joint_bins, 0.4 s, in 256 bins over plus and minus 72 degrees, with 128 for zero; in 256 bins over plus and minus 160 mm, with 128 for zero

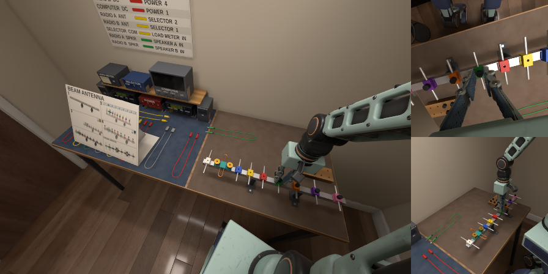R joints 0 8 12 136 -3 35 0, 340 65 126, 0 0 -100, -26 97 0, 20. Torso joints 345. Head 33 52. Camera -17 176 675, 52 34 -78, 55 -84 0

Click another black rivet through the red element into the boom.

131 121 126 120 131 143 121 36 128 128 128
